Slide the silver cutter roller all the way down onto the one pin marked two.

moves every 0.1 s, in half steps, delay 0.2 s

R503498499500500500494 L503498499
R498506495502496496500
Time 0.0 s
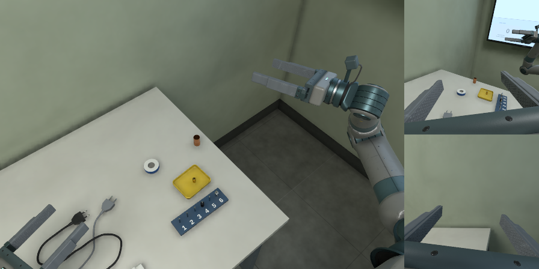C553 R537645414417507555554535577128e628712404 L411683329553507585582469451128e429729231

R491518486502490492485
R483532476506482485500
R476544465507474479489
R472554458509468473500
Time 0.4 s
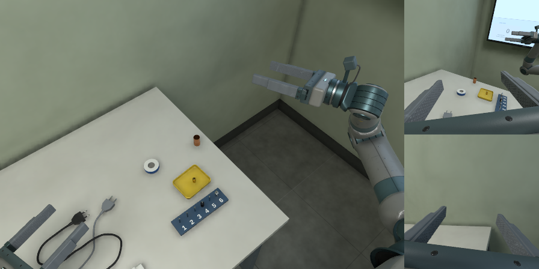C553 R535647413415509552552533579111e629712404 L411683329553507585582469452128e429729231

R470556455509466471489
R470554455509466471500 L501498498
R471552456509466471489
R471552456509466471500
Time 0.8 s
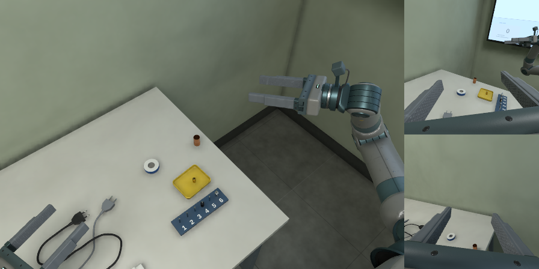C553 R530657406409521537541521589089e633713403 L411683329553507585582469451128e429729231

R473552457509466471489
R473552457508466472500
R473552457508466472489
R473552457510466472500
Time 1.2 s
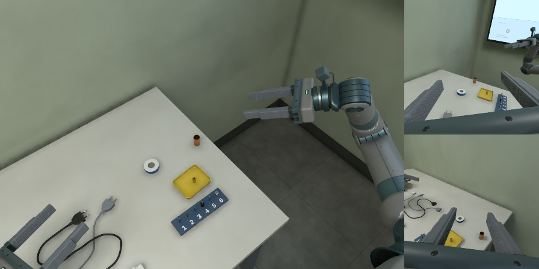C553 R525666398409536519524509597067e632711404 L411683329553507585582469451128e429729231

R475554457510466472489
R476554456510468472500
R478556457509468471489
R477556458509468471500
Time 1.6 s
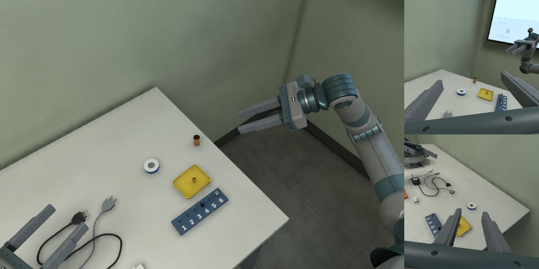C553 R520676391414551504505501600045e628709405 L411683329553507585582469452128e429729231

R478560459509466471489
R478562459509466471500
R478564459509466471497
R478566459509468471500
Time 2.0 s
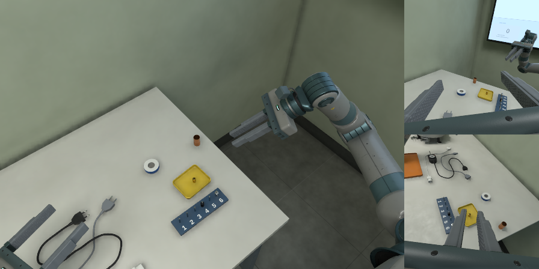C553 R515687384425565490484496599023e620707407 L411683329553507585582469452128e429729231

R480568460509468471500
R482574461510468472500e446496499
R482576461509466473500e457490500
R483578464509468473500e455486499
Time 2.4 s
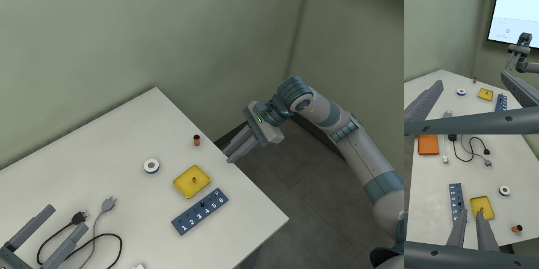C553 R511699377441578481464496593020e610706407 L411683329553507585582469452128e429729231

R484574467509470475500e463480501
R487566473507476479500e466480500
R491552477504482484500
R496534486503488490500
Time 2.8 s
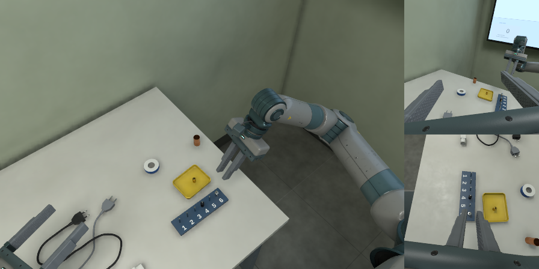C553 R508713370459588475446498584020e602704407 L411683329553507585582469452128e429729231

hold
hold
hold
hold
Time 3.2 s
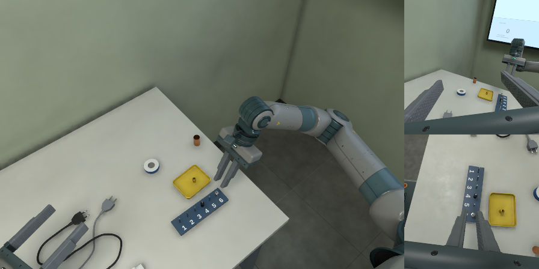C553 R507719368466591474440500580020e598703407 L411683329553507585582469451128e429729231

hold
R503498499
R505496498
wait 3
R500504500
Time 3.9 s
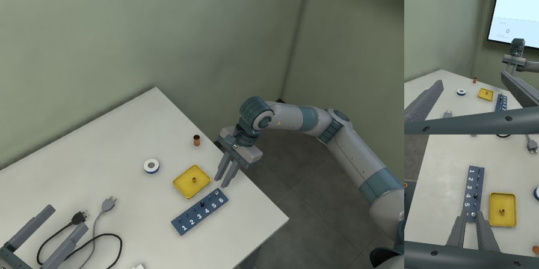C553 R507719368466590474440500580020e598703407 L411683329553507585582469451128e429729231

R494526499
R487552500
R484572501
R486576502
R493570501
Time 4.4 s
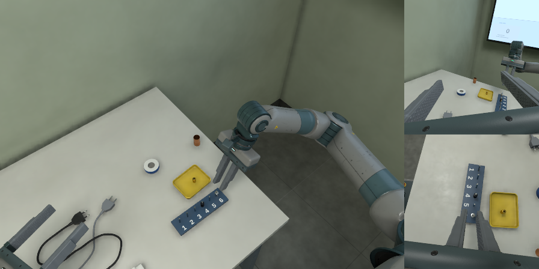C553 R505724368466591474440500580020e598705406 L411683329553507585582469451128e429729231

R498556499
R501540498
R501526498
R503512499
